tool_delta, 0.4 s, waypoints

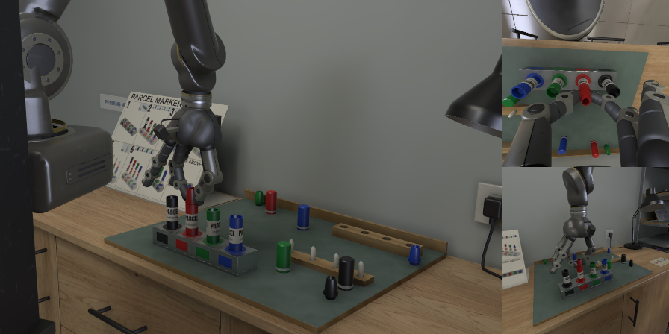R -112 337 1202, -5 100 6, -73 -8 68, 14, tips 0 -21 175, 30 107 171, 0 17 178, -30 94 176. Base. Camera 480, 0 23 97, 100 -2 0

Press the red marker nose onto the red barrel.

R500499513500500500486t500523490i500500500m500463481r500500500 B500500500
